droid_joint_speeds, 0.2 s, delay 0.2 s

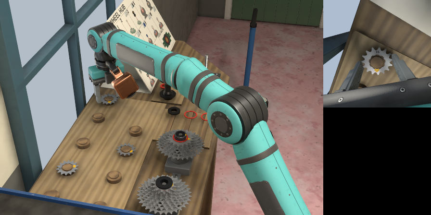R joints 28 35 58 0 86 -164, 886 -437 24, 0 0 -100, -69 -72 0, 63. Base. Camera 262 747 896, 28 -77 -57, -94 -34 0

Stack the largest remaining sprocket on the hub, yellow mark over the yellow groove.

[-0.01, -0.28, 0.31, 0.00, -0.03, 0.01, 0.53, 0.000, 0.000, 0.00]
